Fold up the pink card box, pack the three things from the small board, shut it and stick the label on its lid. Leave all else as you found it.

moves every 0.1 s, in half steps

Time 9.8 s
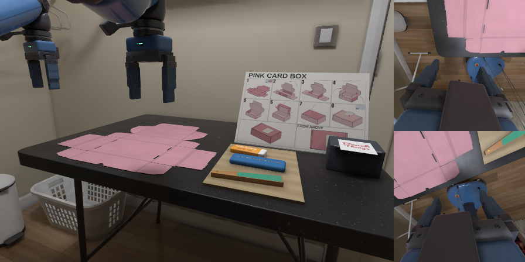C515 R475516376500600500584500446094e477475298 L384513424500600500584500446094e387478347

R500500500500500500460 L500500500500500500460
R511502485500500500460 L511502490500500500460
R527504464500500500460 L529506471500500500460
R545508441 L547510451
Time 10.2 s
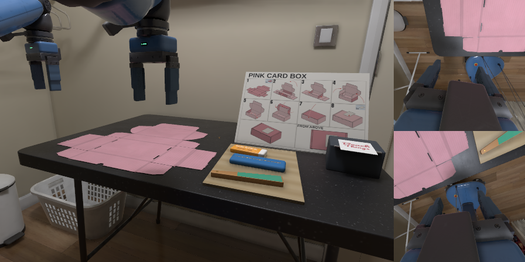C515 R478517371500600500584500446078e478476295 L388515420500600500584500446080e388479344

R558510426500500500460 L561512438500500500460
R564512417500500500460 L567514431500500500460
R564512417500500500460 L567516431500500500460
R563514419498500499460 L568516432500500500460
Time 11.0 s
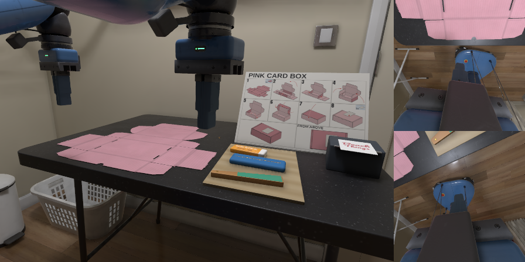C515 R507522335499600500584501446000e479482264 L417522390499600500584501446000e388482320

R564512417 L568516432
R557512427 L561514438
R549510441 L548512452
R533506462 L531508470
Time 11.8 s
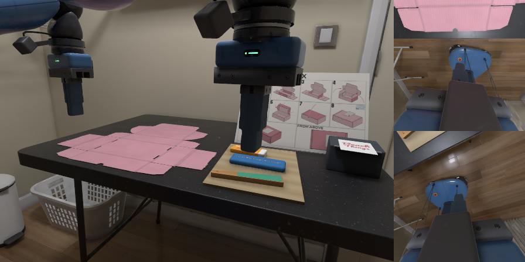C515 R519524319500600500584500446000e474482255 L430525377500600500584500446000e384482314

B502503502
B508511508
B517521515
B524531521
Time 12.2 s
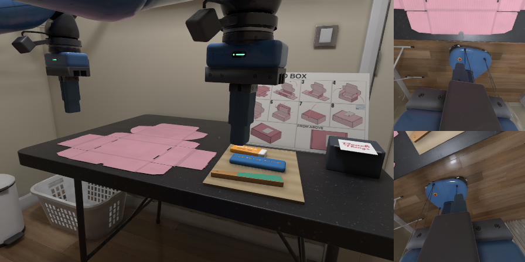C515 R515524329500600501586501449000e473482262 L425524383499600500586501449000e381482319

B529539527
L496504509 B533545531
B534546532
B533545532
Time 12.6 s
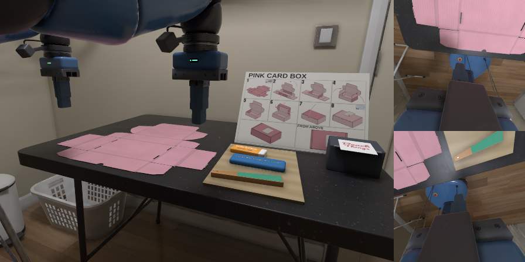C515 R500525362500600499590500457000e465482289 L405525408500600499590500457000e368482337

B531542530
B527536525
B521528520
R502500496 B514519514
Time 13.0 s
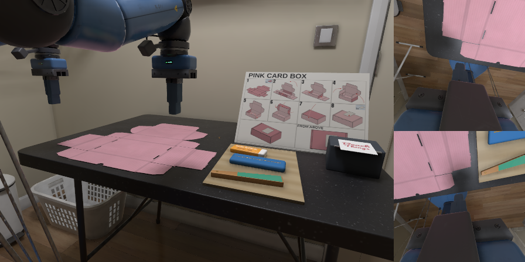C515 R486525385500600499593500464000e456482311 L388525423500600499593500463000e356482351

L502496495502500501500
hold
hold
hold
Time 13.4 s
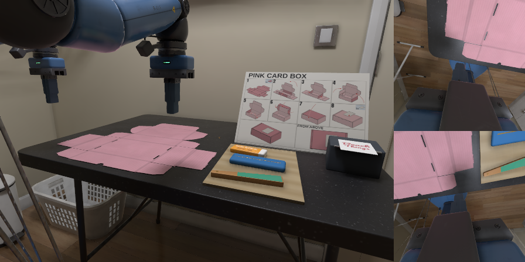C515 R486524384500600500593500464000e455482314 L388524423500600500593500464000e354482353

hold
hold
hold
hold
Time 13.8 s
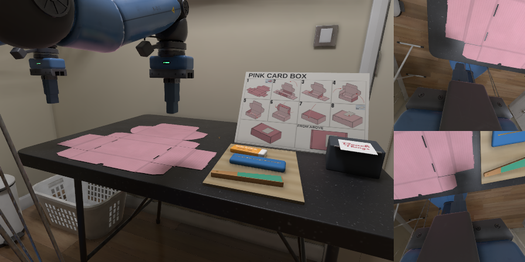C515 R486525386500600500593500464000e455482314 L387525424500600500593500464000e354482353

hold
hold
hold
R499508502e500510500 L499510502e500510500
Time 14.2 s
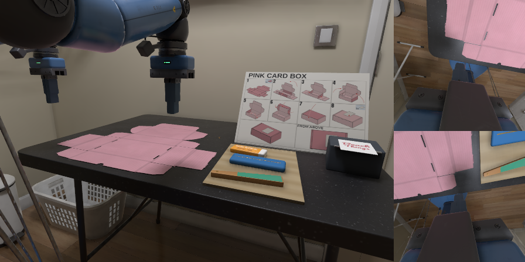C515 R486525385500600500593500464000e455482313 L388525423500600500593500464000e354482352

R499524502e500526500 L499526502e500526500
R500540500e500538500 L500540500e500538500
R500546500e500542500 L500546500e500542500
R500544500e500542500 L500544500e500542500
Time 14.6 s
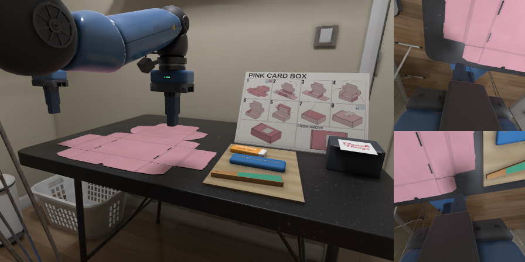C515 R486533385500600500593500464000e455489313 L387533423500600500593500464000e354489352

R500536500e500542500 L500534500e500542500
R500522500e500528500 L500520500e500528500
R500506500
hold
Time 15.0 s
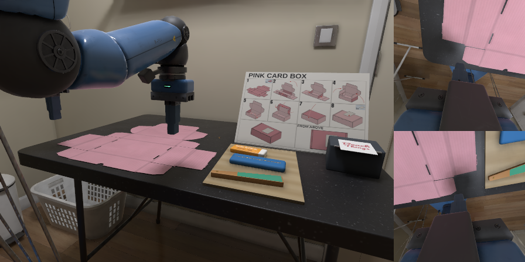C515 R486538385500600500593500464000e455495314 L388538424500600500593500464000e354495353

hold
hold
R500512500 L530514487
R500526500 L563530478
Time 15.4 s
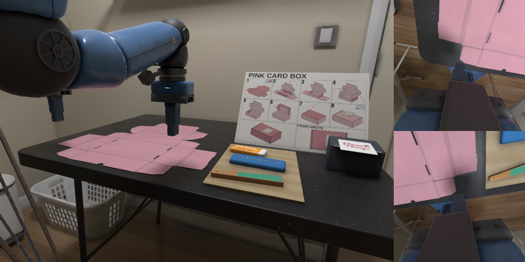C515 R486539385500600500593500464000e455495313 L392540422500600500593500464000e354495353

R501534498 L578536474
R501538498 L585538473
R501542498 L588540472
R501542498 L588540472
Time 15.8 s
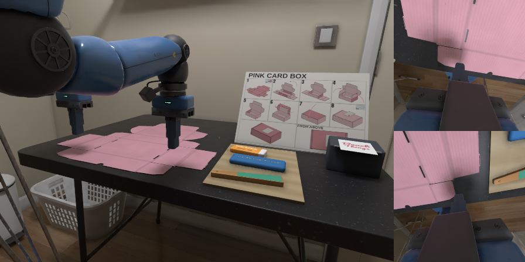C515 R486548385500600500593500464000e455495312 L410549416499600500593501464000e355495357

R500542500 L588540472
R500540500 L583540472
R500536500 L559548481
R500532500 L534556489
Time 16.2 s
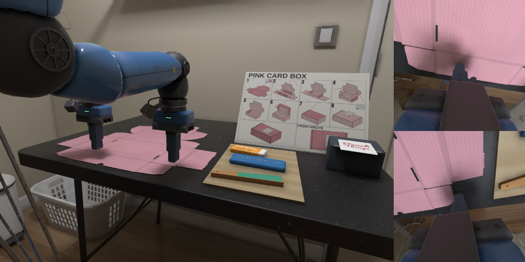C515 R486557385500600500593500464000e454495312 L425559411499600500593501464000e362495362

R500526500 L515548496
R500520500 L505532498
R500510500 L500516500
hold
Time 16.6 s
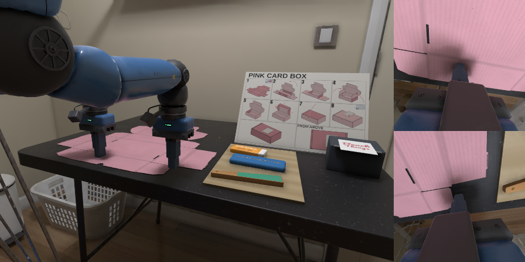C515 R486561385500600500593500464000e454495312 L427564410500600500593500464000e363495363

hold
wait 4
R501500503
hold
hold
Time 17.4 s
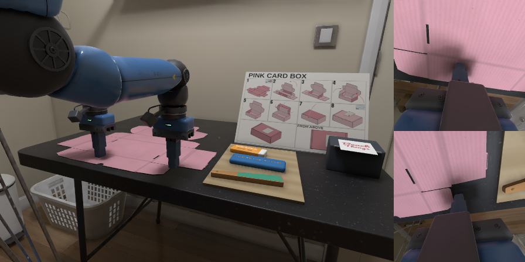C515 R486561385500600500593500464000e455495312 L427564410500600500593500464000e363495363

R501500503
hold
R499506502
R499518502
R499522502
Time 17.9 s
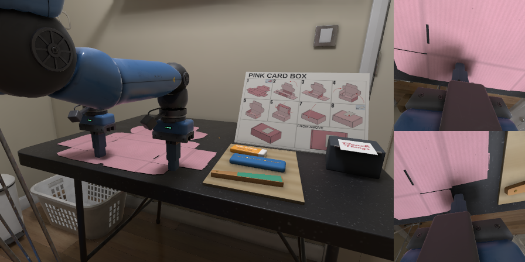C515 R486563385500600500593500464000e455495313 L427564410500600500593500464000e363495363

R497516503
R491508505
R486502507
R489496506
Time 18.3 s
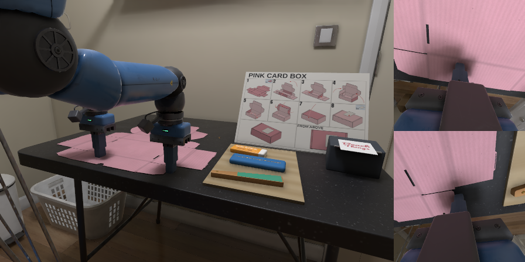C515 R484564386500600500593499464000e455495313 L427564410500600500593500464000e363495363

R494488504
R494480504
R491470505
R486462507
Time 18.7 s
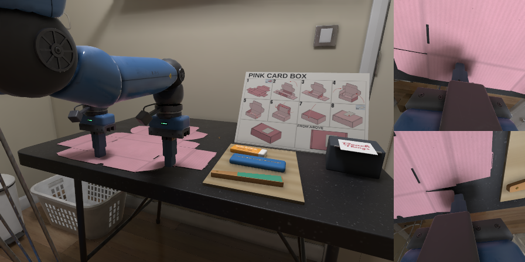C515 R483559386501600500593499464000e455495312 L427564410500600500593501464000e363495363

R478458510
R470460513
R459464517
R451476521
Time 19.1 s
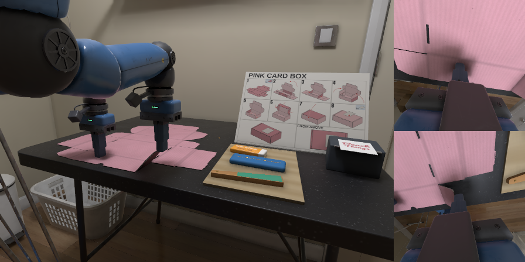C515 R477550389501600499593499464000e456495312 L427564410500600500593501464000e363495363

R441494524501500503500
R438510525
R443514524
R448522522
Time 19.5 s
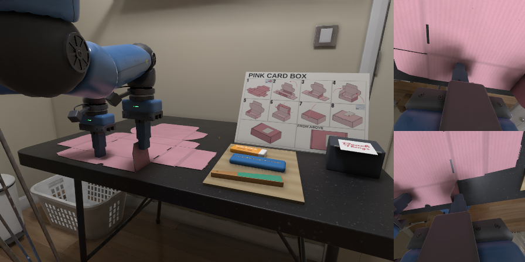C515 R464552394501600500593499464000e457495314 L427564410500600500593500464000e363495363

R451532521
R459542518
R470552513
R483544508
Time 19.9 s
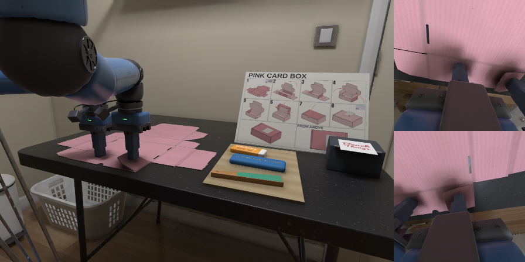C515 R456561397500600500593500464000e458495318 L427564410500600500593500464000e363495363

R494524504
R502500501 L498504499
R504480500 L498488499
R515462496 L485474504
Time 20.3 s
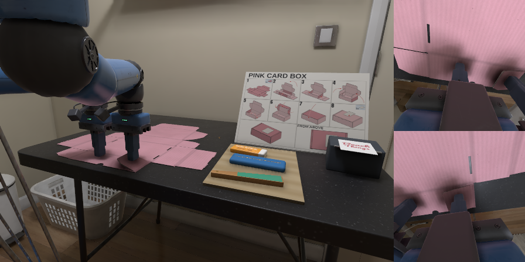C515 R456559397500600500593500464000e458496318 L426562411500600500593500464000e363495363

R529454489 L461472513
R544454481 L442480517
R559454476 L434490520
R551454479 L432496524
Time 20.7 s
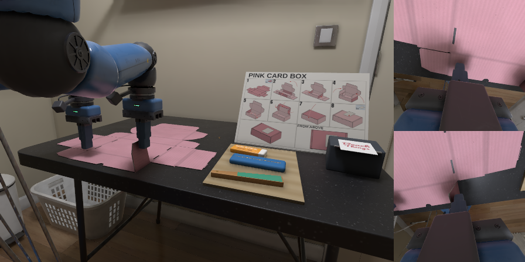C515 R465550394499600500593501464000e457495314 L415558414500600500593500464000e357495359

R524450491 L431498526
R489458506 L429496525
R453476520 L430496523
R432500528 L431498521
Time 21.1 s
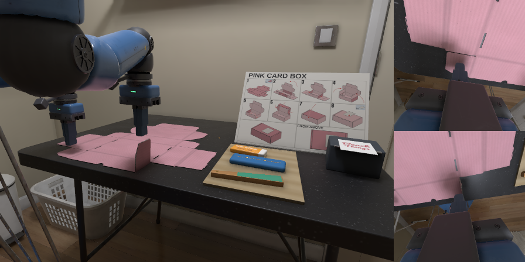C515 R461542395500600500593500464000e458495316 L398558420500600500593500464000e354495354

R426524532 L433498522
R437548533 L445506519
R457572527 L469520510
R476578518 L489522504
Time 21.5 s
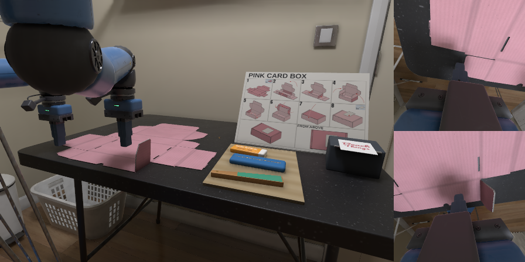C515 R450554401500600499593499464000e458495322 L388560423500600500593500464000e354495351

R490570507 L497510501
R497554501
R500536500 L500500500
R500520500
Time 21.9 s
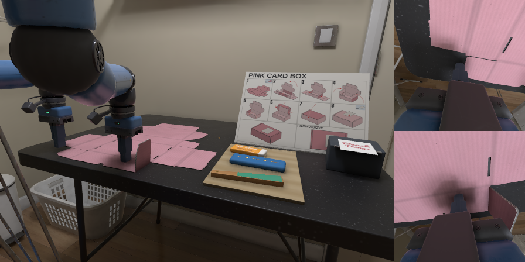C515 R449564402500600500593500464000e458495324 L388561423500600500593500464000e354495351

hold
R501510498
hold
hold
hold
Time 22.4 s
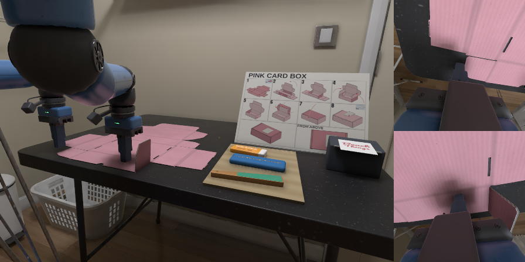C515 R449564402500600500593500464000e458495323 L388561423500600500593500464000e354495351

hold
L501500503
L500500504
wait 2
L500500500
L500502500
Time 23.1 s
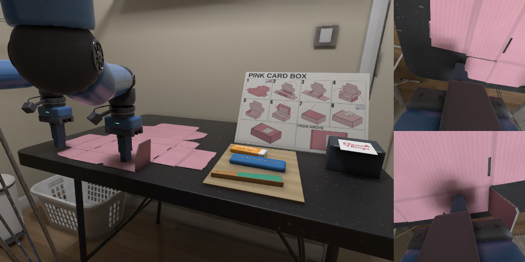C515 R449564402500600500593500464000e458495323 L388561424500600500593500464000e354495352

L500512500
L502520501
L504518500
L507510499
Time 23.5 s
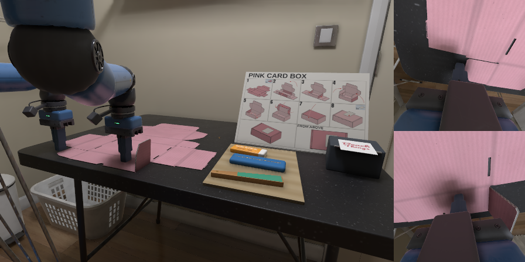C515 R449564402500600500593500464000e458495323 L388564423500600500593500464000e354495352

L511504496
L513500495
L511494496
L510484498
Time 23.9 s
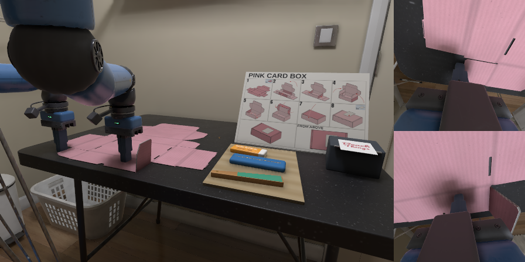C515 R449564402500600500593500464000e458495323 L390564423499600500593501464000e354495352

L510474498
L515466496499502497500
L520460494
L527458490
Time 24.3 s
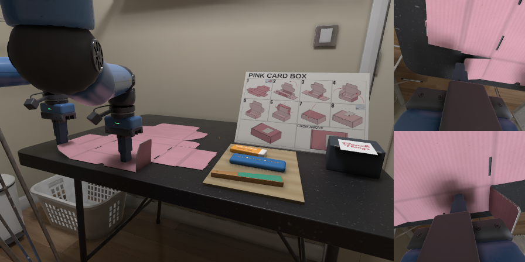C515 R449564402500600500593500464000e458495323 L391557422499600500593501464000e353495352

L537460486
L547468484
L557486480
L564502476
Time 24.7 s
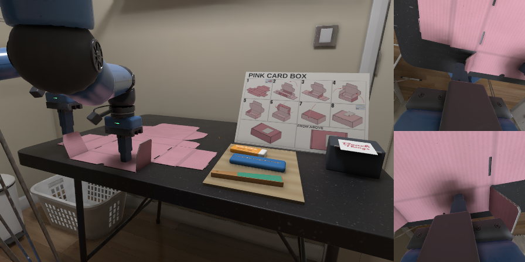C515 R449564402500600500593500464000e458495323 L400550419499600500593501463000e354495354

L560510479
L556518479
L553528480
L547538484
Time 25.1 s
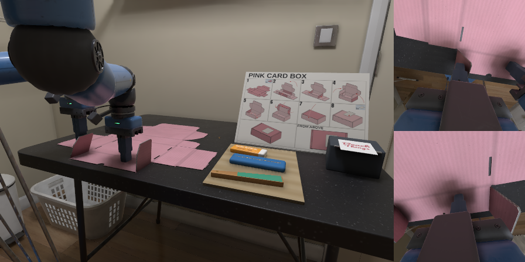C515 R449564402500600500593500464000e458495323 L413553414499600500593501463000e356495358

L536548488
R498510499 L523548493
R487508505 L500530500
R476508509 L481510507
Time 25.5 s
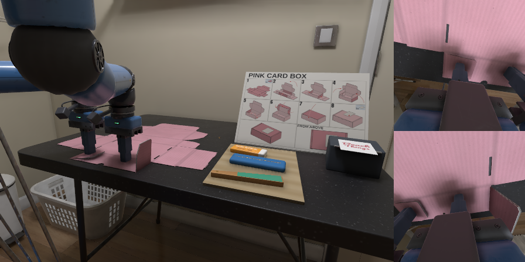C515 R448564402500600500593500464000e457495324 L418562412500600500593500463000e358495360

R480508506 L480504506
hold
hold
hold
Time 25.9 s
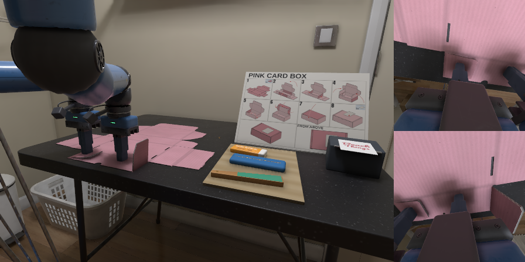C515 R446564403500600500593500464000e457495325 L416562413500600500593500463000e357495359

R504484502 L501488503
R510462507 L501472503
R532460521 L488460508
R554474531 L469454514
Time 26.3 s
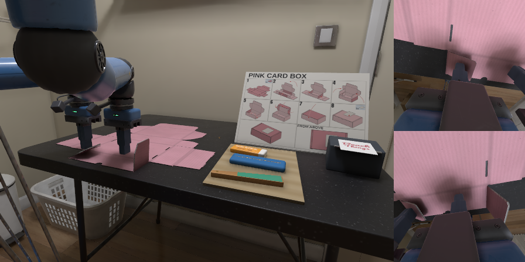C515 R449558405500600500593500464000e457495326 L414557414500600500593500463000e356496358

R563482535 L456456528
R565486536 L454464543
R567488537 L483478565
R567490537 L519488583
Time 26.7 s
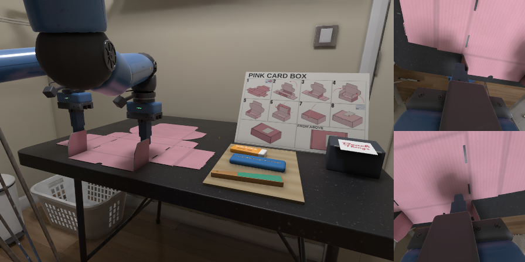C515 R463555413499600500593501464000e459494334 L407549423501600500593499463000e358495360

R566496539 L544500586
R566500539 L562508577
R567500537 L572512568
R567498537501502498500 L577514562
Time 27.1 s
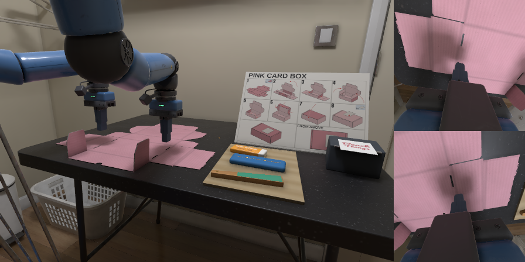C515 R478554422499600500593500464000e463492344 L420551441500600499593500463000e371493377

R564498538 L577516557
R564500538 L576518559
R564502538 L576518559
R564502538 L572520555
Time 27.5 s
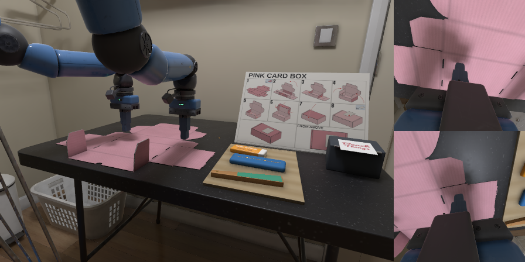C515 R493554430500600500593500463000e469488355 L437555453499600499593500463000e386484393

R563506535 L547534537
R557512530 L523546517
R533524519 L509542504
R510530507 L502530501
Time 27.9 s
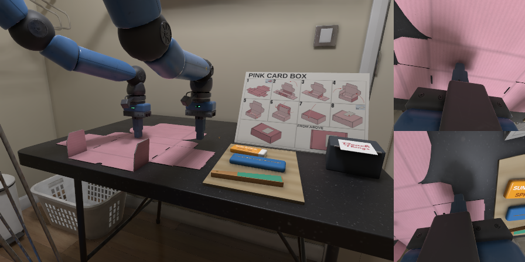C515 R504558437500600500593500463000e476482364 L444563459499600499593500463000e395475403

R500522500 L498516499
hold
hold
hold
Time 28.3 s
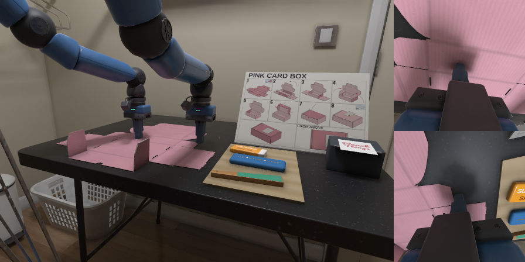C515 R504561437500600500593500463000e476481365 L444564459500600500593500463000e396474404

hold
R503512503
R504522506
R500520504
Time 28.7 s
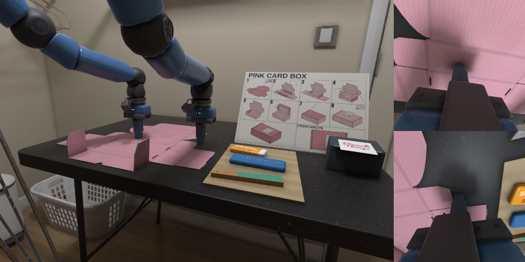C515 R505563437500600500593500463000e477480367 L444564459500600500593500463000e396474404

R496512505
R490504507
R486500507
R489494504
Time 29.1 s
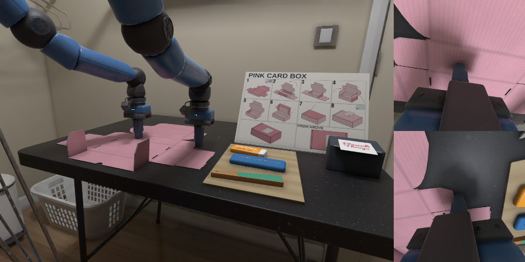C515 R503564438500600500593500463000e476480367 L444564459500600500593500463000e396474404

R497486503
R494476504
R489466504
R483460508
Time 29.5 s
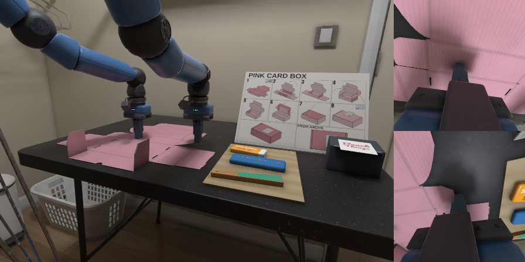C515 R502559438501600500593499463000e475481366 L444564459500600500593500463000e396474404

R475458511
R465462515499498502500
R457468518
R446484522
